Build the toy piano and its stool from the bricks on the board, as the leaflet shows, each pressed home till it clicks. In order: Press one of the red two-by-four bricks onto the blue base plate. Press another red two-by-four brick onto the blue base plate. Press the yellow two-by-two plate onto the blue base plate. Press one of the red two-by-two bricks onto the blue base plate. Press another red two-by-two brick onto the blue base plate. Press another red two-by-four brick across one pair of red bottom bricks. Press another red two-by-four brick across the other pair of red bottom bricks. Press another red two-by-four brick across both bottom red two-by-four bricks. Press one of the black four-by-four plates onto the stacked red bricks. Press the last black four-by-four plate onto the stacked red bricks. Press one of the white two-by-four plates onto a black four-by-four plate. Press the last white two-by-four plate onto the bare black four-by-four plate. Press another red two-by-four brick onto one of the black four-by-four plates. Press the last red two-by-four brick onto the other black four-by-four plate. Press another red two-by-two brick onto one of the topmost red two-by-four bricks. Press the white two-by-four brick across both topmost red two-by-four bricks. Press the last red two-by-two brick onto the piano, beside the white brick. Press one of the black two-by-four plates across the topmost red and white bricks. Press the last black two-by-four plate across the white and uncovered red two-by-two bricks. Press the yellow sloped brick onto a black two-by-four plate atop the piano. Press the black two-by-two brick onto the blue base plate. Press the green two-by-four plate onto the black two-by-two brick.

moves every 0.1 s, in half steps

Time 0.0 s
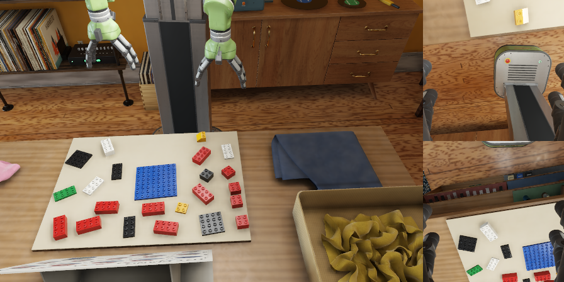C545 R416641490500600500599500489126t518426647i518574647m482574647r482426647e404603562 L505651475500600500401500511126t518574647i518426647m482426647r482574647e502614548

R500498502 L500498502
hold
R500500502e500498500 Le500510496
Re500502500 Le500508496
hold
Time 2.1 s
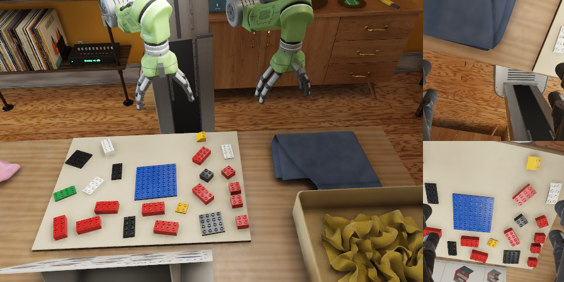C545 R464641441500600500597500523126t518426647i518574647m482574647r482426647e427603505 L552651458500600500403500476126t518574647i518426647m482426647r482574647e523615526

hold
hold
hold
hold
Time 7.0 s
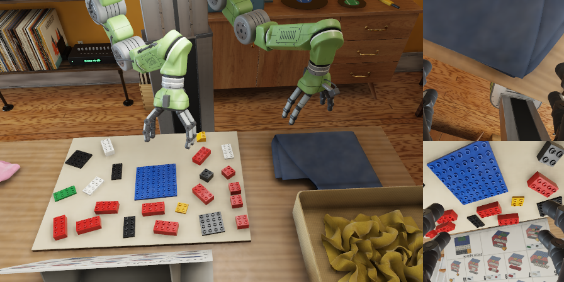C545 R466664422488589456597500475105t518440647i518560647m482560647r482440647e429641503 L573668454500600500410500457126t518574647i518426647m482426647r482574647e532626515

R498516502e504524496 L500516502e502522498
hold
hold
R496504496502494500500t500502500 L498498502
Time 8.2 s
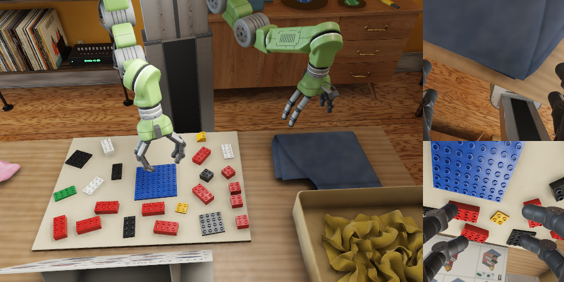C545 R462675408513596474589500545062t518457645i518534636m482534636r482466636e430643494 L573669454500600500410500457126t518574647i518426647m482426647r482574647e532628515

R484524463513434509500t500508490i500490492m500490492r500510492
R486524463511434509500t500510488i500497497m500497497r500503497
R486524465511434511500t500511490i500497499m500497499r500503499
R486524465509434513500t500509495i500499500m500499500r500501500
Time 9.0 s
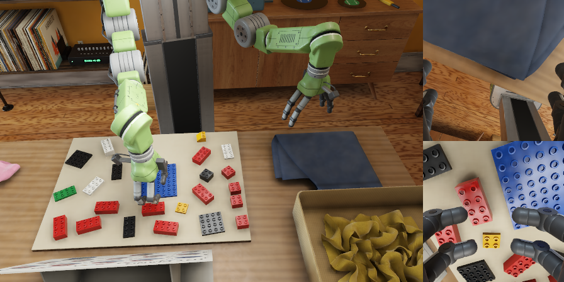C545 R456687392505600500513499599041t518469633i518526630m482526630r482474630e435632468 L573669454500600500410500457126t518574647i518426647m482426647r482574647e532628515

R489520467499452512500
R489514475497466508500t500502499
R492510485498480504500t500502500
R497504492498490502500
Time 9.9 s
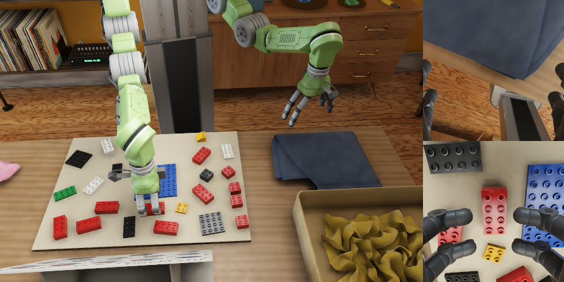C545 R454690386500600500490500599038t518473631i518527631m482527631r482473631e436630461 L573669454500600500410500457126t518574647i518426647m482426647r482574647e532628515

R498516504
R499530506500502500500
R498534504
R500530502
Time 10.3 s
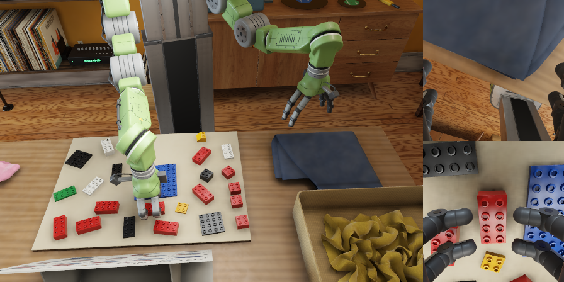C545 R454695387500600500490500600038t518473631i518527631m482527631r482473631e436632462 L573669454500600500410500457126t518574647i518426647m482426647r482574647e532628515

R500522502
R500514502
hold
R498500502
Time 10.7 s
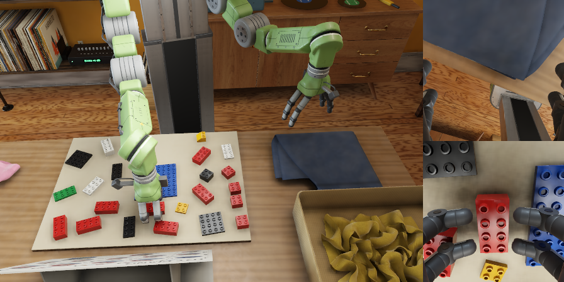C545 R454699387500600500490500600038t518473631i518527631m482527631r482473630e436633462 L573669454500600500410500457126t518574647i518426647m482426647r482574647e532628515

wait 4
Rr500499500
R498498502
hold
hold
hold
Rt500505500i500495500m500495500r500505500
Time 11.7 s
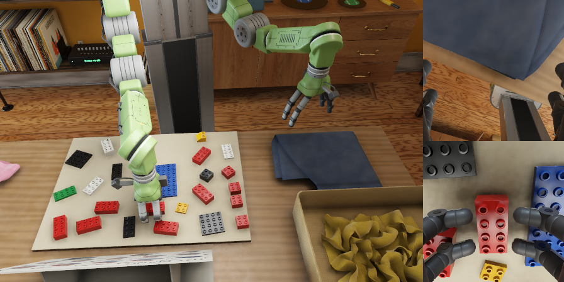C545 R454699387500600500490500600038t518473631i518527631m482527631r482473630e436633462 L573669454500600500410500457126t518574647i518426647m482426647r482574647e532628515

hold
R498500502i500495500m500495500r500505500
Rt500502500i500495500m500495500r500505500
Rt500499500i500497500m500497500
Rt500501499i500495498m500495498r500505498
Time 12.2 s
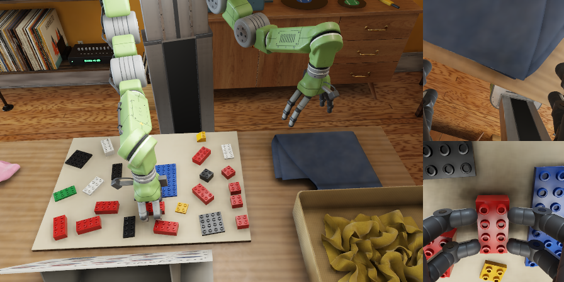C545 R454699387500600500491500600028t518477631i518521631m482521631r482478631e436633462 L573669454500600500410500457126t518574647i518426647m482426647r482574647e532628515

Rt500501498
hold
R498498502
R498496502
R498490502
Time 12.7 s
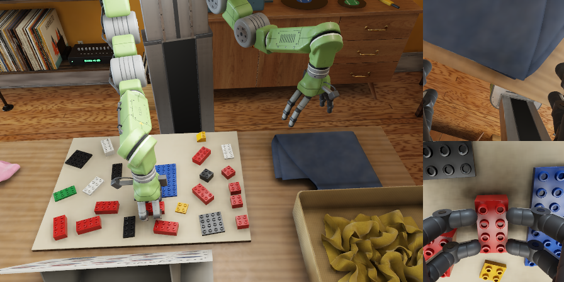C545 R454698387500600500491500600026t518478629i518520630m482520630r482479630e436633462 L573669454500600500410500457126t518574647i518426647m482426647r482574647e532628515

R498480504i500496498m500495498r500506498
R493472513t500502499i500495497r500507497
R486464523i500494497m500494497
R478464540t500503499i500493497m500493497r500508496
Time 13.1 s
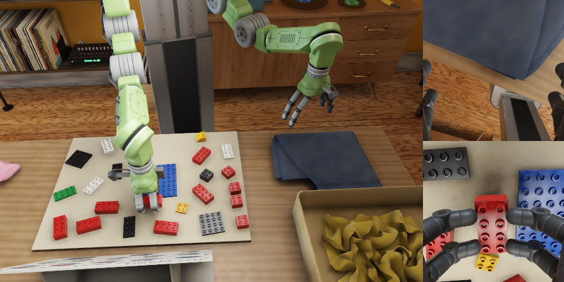C545 R452692390500600500490500600026t518478629i518520630m482520630r482478630e435633465 L573669454500600500410500457126t518574647i518426647m482426647r482574647e532628515

R469466555t500504499m500492497r500509496
R468482557i500492496m500491496r500510495
R474508545t500505498i500491496r500511495e488504539 Le502502498
R485526528i500490495m500490495r500512494
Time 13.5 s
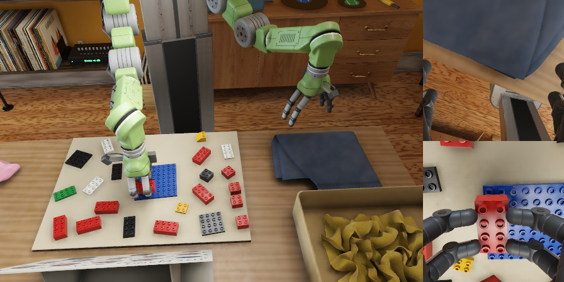C545 R446691401500600499491501600026t518478630i518520630m482520630r482478630e432634476 L573669454500600500410500457126t518574647i518426647m482426647r482574647e532628515

R493526511t500506497i500489495m500489495r500513494
R496516502
Ri500490495
Rr500512494
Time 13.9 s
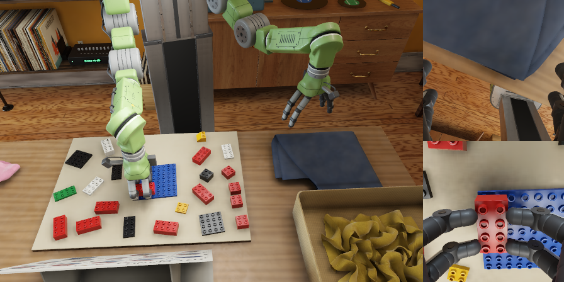C545 R446694401500600500490500600026t518478630i518520630m482520630r482478630e431635477 L573669454500600500410500457126t518574647i518426647m482426647r482574647e532628515

hold
hold
Rm500490495
R500500502
R500504500498500500500
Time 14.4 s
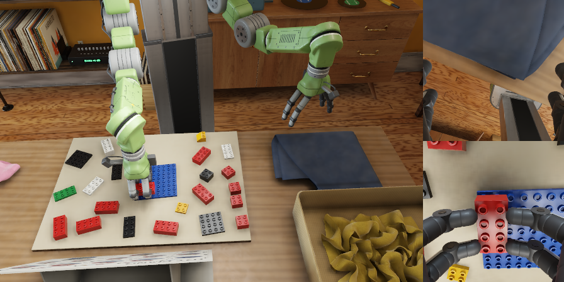C545 R446694401500600500490500600026t518478630i518520630m482520630r482478630e431635477 L573669454500600500410500457126t518574647i518426647m482426647r482574647e532628515

R500508500
R498508500498500500500
R498506502
R498506502
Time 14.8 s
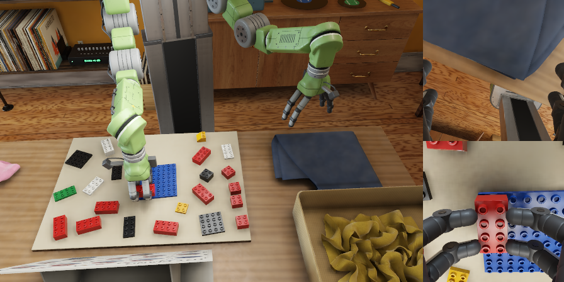C545 R445695401500600499490501600026t518478630i518520630m482520630r482478630e431636477 L573669454500600500410500457126t518574647i518426647m482426647r482574647e532628515

R500508502
R500516502
R498524504500500498500
R499534506
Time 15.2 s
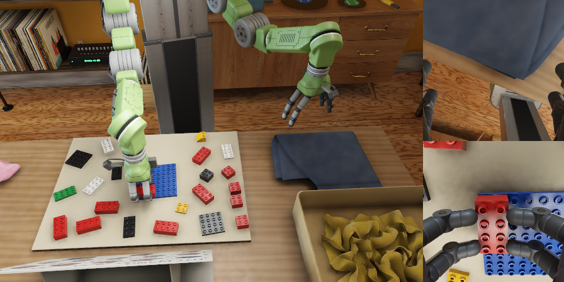C545 R446696401500600498490502600026t518478629i518520629m482520629r482479630e431637477 L573669454500600500410500457126t518574647i518426647m482426647r482574647e532628515

R497540506502500498500t500506498i500488496m500487495r500514494
R499536508502500502500t500507497i500486495m500486495
R499536508503500506500r500515494
hold
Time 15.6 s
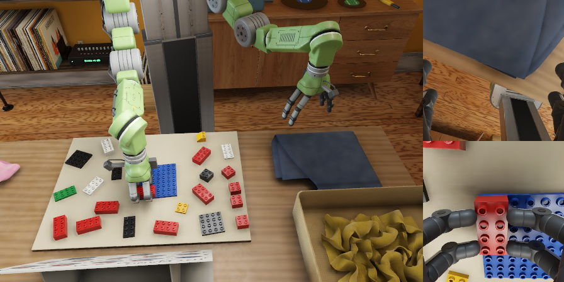C545 R446698401499600496490504599027t518478628i518520628m482520627r482478628e431637478 L573669455500600500410499457126t518574647i518426647m482426647r482574647e532628515

hold
R498518504t500506498i500490497m500489497r500512496
R498504502506500499500t500502499i500496499m500496499r500504499
R498500502504500498500t500499500i500501500m500501500r500501500
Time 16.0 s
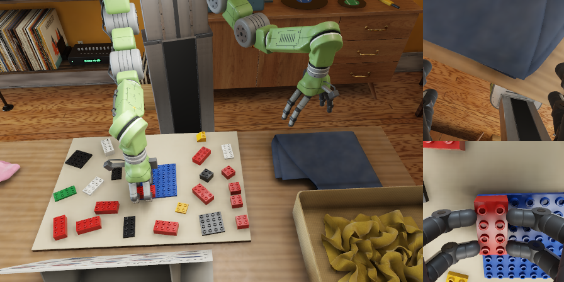C545 R446697401499600498490502600027t518477629i518520628m482520628r482478629e431637477 L573669454500600500410500457126t518574647i518426647m482426647r482574647e532629515

Rr500499500
Rt500497500i500502500m500502500r500498500
R498498504t500497500i500503500m500502500r500496500
R500494502t500497500m500502500
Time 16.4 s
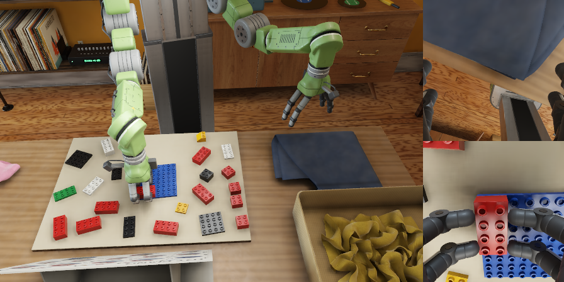C545 R445697401500600499490501600031t518475628i518522628m482522628r482476628e431637478 L573669454500600500410500457126t518574647i518426647m482426647r482574647e532628515

R498486500m500502500
R494478497t500499501i500503501m500503501r500499501
R487472491i500503502m500503502r500499502
R468472477500496500500t500500501m500503502
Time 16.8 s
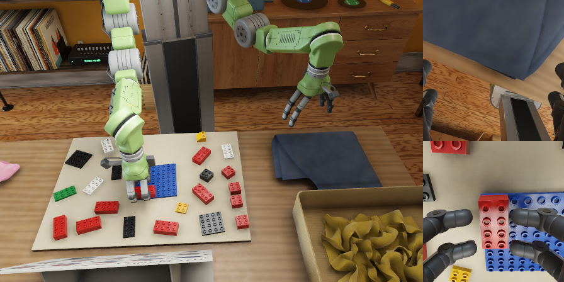C545 R445694400500600498490502600035t518473629i518524628m482524628r482474629e431635477 L573669454500600500410500457126t518574647i518426647m482426647r482574647e532628515

R446478463502492500500t500500501i500502502r500499501
R426484447502488500500m500501501
R415490436500486500500m500501501
R409494433500484500500
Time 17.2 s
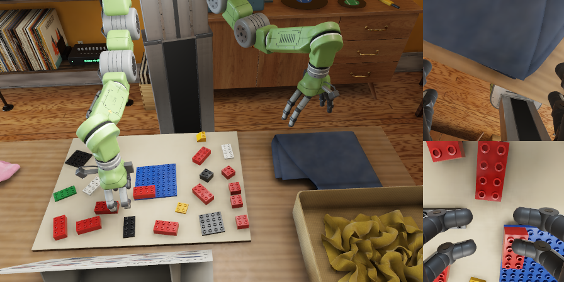C545 R430690389501600500482500598038t518473630i518527631m482527630r482473630e427631466 L573669454500600500410500457126t518574647i518426647m482426647r482574647e532628515

R411498434500484502500
R424498443498486502500
R439498456498490500500
R459498472
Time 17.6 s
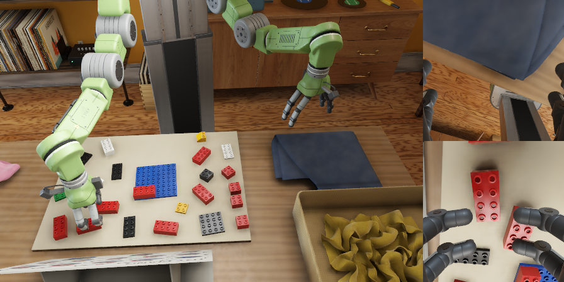C545 R415690377500600501473499596038t518473630i518527631m482527631r482473630e420625453 L573669454500600500410500457126t518574647i518426647m482426647r482574647e532628515

R474498482498498502500
R487498493
hold
hold
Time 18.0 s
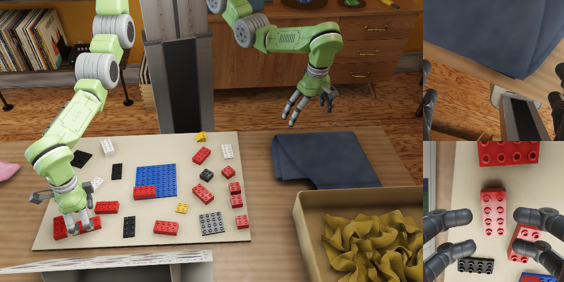C545 R410690374500600501472499596038t518473630i518527631m482527631r482473630e419623450 L573669454500600500410500457126t518574647i518426647m482426647r482574647e532628515

hold
hold
R502498502
hold
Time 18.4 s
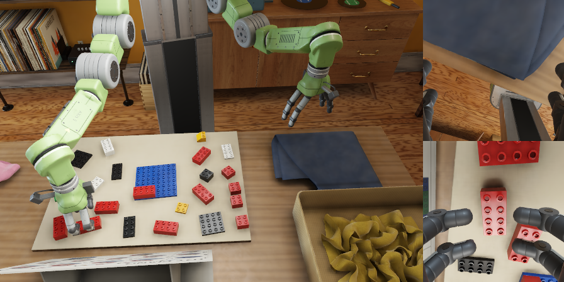C545 R410690374500600500472500596038t518473630i518527631m482527631r482473630e419623451 L573669454500600500410500457126t518574647i518426647m482426647r482574647e532628515

R502498502
hold
hold
hold
R500516504500498500500
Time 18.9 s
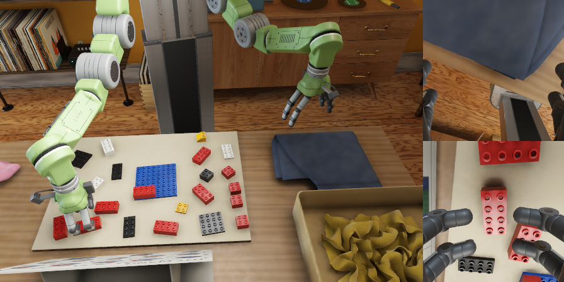C545 R410690374500600500472500596038t518473630i518527631m482527631r482473630e419623451 L573669454500600500410500457126t518574647i518426647m482426647r482574647e532628515

R498532504
R498536504500498498500
R500528502
R500520502498500500500
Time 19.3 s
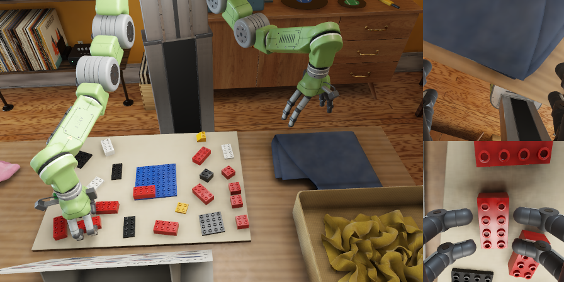C545 R410697374501600501471500596038t518473630i518527631m482527631r482473630e419625450 L573669454500600500410500457126t518574647i518426647m482426647r482574647e532628515

R500512502
hold
R500500504
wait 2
Rt500503500i500497500m500498500r500502500
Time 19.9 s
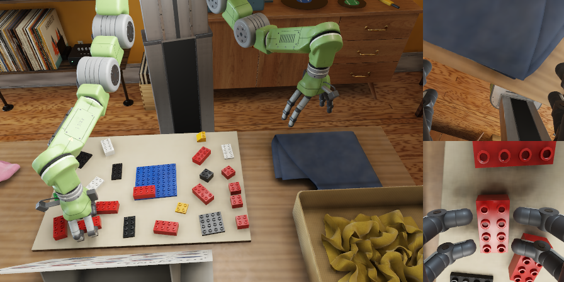C545 R410699374500600500470500596038t518473630i518527631m482526630r482473630e419626451 L573669454500600500410500457126t518574647i518426647m482426647r482574647e532628515

Rt500505500i500495500m500495500r500505500
Ri500495500
Rt500503500i500495500m500495500r500505500
Rt500502500i500496500r500504500
Rt500499500i500499500
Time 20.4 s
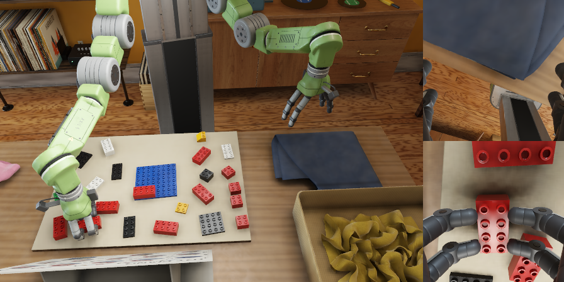C545 R410699374500600500470500596027t518478630i518521631m482521630r482478631e419626451 L573669454500600500410500457126t518574647i518426647m482426647r482574647e532628515

Rt500501499i500494497m500495498r500505498
hold
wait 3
R500498502
R502492502
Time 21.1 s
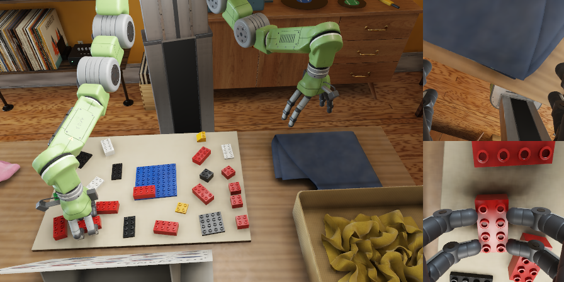C545 R410698374500600500471500596026t518478630i518520630m482520630r482479630e419626451 L573669454500600500410500457126t518574647i518426647m482426647r482574647e532628515

R504480504r500505498
R509468507t500502499i500495498m500495498r500506497
R528460517500502500500i500494498m500494498r500507497
R551452529500504500500t500503498i500493497m500493497r500508496
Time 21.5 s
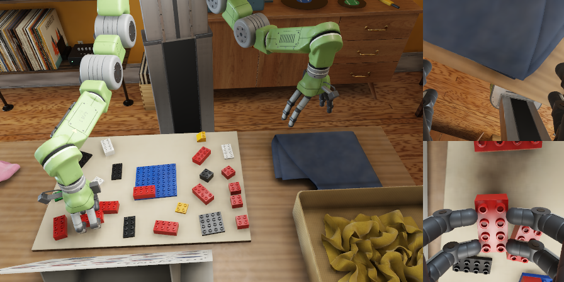C545 R415691376500600499471501596026t518478630i518520630m482520630r482479630e420626453 L573669454500600500410500457126t518574647i518426647m482426647r482574647e532628515

R577458545500508500500t500504498i500492497m500492497r500509496
R598468555502512500500i500491496m500491496r500510496
R608480560502512500500t500505498r500511495
R611488561502514500500t500506497i500490495m500490495
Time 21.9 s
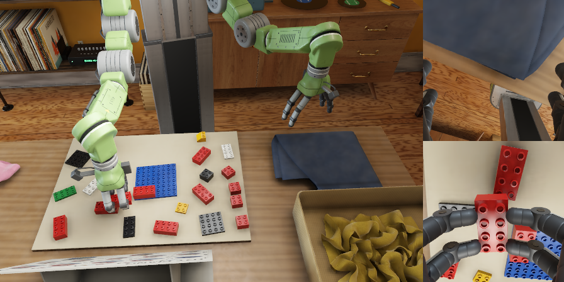C545 R435685388500600499479501598026t518478630i518520630m482520630r482479630e428629464 L573669454500600500410500457126t518574647i518426647m482426647r482574647e532628515

R611496563502514500500i500489495m500489495r500512494
R606502560502514498500
R590512551502510498500i500490495
R572518541502508498500m500490495
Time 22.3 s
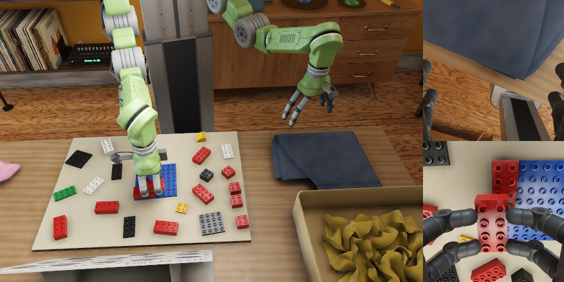C545 R456687399500600499488501599026t518478630i518520630m482520630r482479630e435633473 L573669454500600500410500457126t518574647i518426647m482426647r482574647e532628515

R549518529t500504498i500492497m500492496r500510496
R530512519t500503498i500494497m500494497r500508496
R513504509
hold
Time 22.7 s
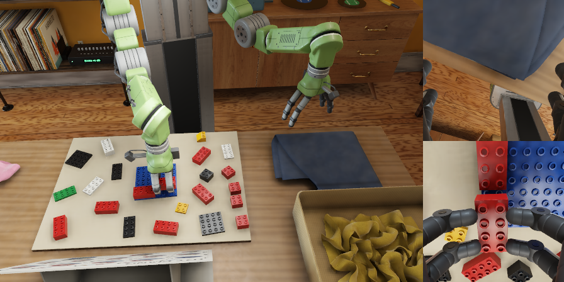C545 R462689402500600500489500599026t518478630i518520630m482520630r482479630e437635475 L573669454500600500410500457126t518574647i518426647m482426647r482574647e532628515

Rr500508497
hold
Rm500493497
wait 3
R496498502
hold
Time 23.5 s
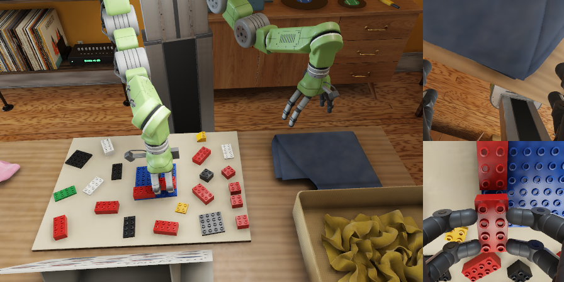C545 R462689402500600500489500599026t518478630i518520630m482520630r482479630e436635475 L573669454500600500410500457126t518574647i518426647m482426647r482574647e532628515

hold
R500500502
R502504502500502500500
R504510502500504500500
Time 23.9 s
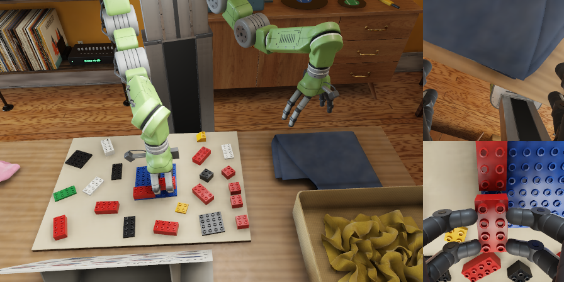C545 R462689402500600500490500599026t518478630i518520630m482520630r482479630e437635475 L573669454500600500410500457126t518574647i518426647m482426647r482574647e532628515

R502518504
R500522502
R498522502
R494518501
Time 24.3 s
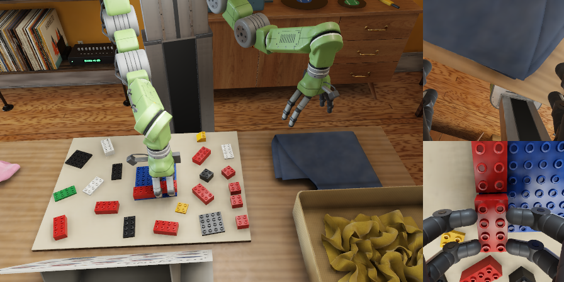C545 R462694402500600500491500600026t518478630i518520630m482520630r482479630e437636475 L573669454500600500410500457126t518574647i518426647m482426647r482574647e532628515

R494514501
R496512502
R498512502498500498500
R498520504i500494498
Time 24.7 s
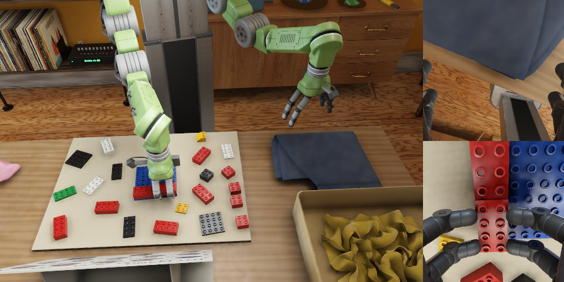C545 R462696402501600499491501600026t518478630i518520629m482520630r482479630e436638476 L573669454500600500410500457126t518574647i518426647m482426647r482574647e532628515

R499530506500500498500t500504498i500492497m500491496r500510495
R497538506502500498500t500506498i500490497m500489495r500512495
R497536506504500500500t500508497i500487495m500487494r500515494
R499536506503500506500m500486495r500515494
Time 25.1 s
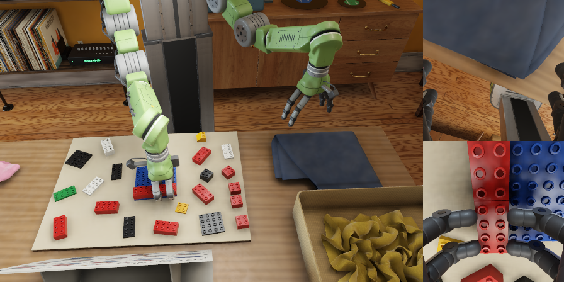C545 R462697402503600498491502600027t518478628i518520628m482521628r482479629e436638476 L573669454500600500410500457126t518574647i518426647m482426647r482574647e532628515

R499536508503500508500i500486495
hold
hold
hold
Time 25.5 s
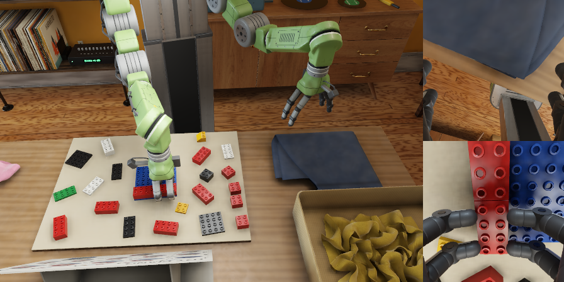C545 R462698402500600497491503600027t518478628i518520628m482521628r482478628e436638476 L573669454500600500410500457126t518574647i518426647m482426647r482574647e532628515

R498518504506500499500t500506498i500489497m500489497r500512496
R498504502t500502499i500496499m500496499r500504499
R498502502504500500500t500499500i500501500m500500499r500501500
R498502502t500498500m500501500r500499500
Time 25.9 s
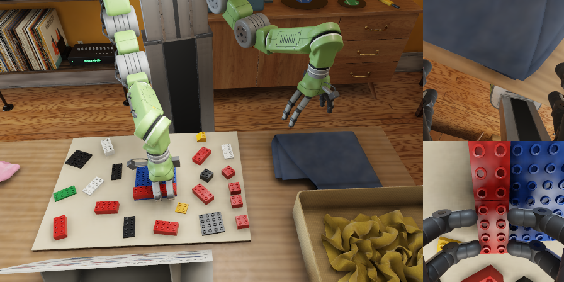C545 R462697402501600500491500600027t518478628i518521628m482521628r482479628e436638475 L573669453500600500410500457126t518574647i518426647m482426647r482574647e532629515

R498500502t500497500i500502500m500502500r500497500
R498498504t500497500i500502500m500502500r500496500
R500494502t500496500i500505500m500504500r500495500
R500488500t500496501i500505501m500505501r500496501
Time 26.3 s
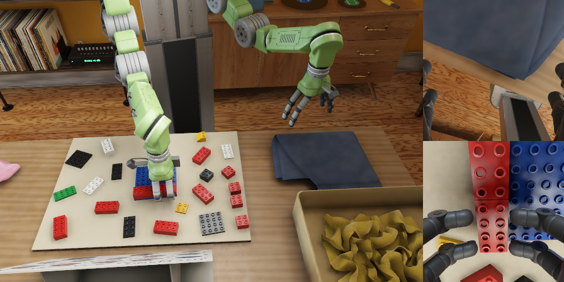C545 R462697402501600500491500600035t518473628i518524628m482524628r482475629e436638475 L573669454500600500410500457126t518574647i518426647m482426647r482574647e532628515

R502480496500494500500t500497502i500505502m500505502r500497502
R505474493500486500500r500498502
R511474485500470500500
R516478476500456500500i500501501
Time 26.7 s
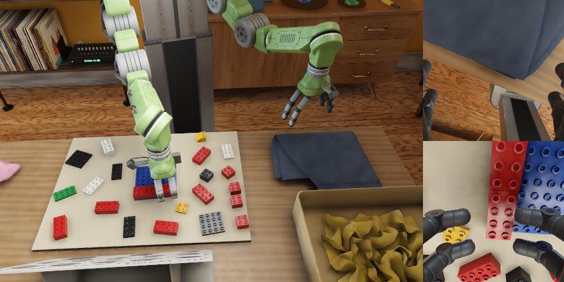C545 R463692399501600500475500597041t518471630i518528630m482528630r482472631e437635473 L573669454500600500410500457126t518574647i518426647m482426647r482574647e532628515

R517484470500444500500r500499500
R519488468500436500500
R519492470500432500500
R519496472498430500500
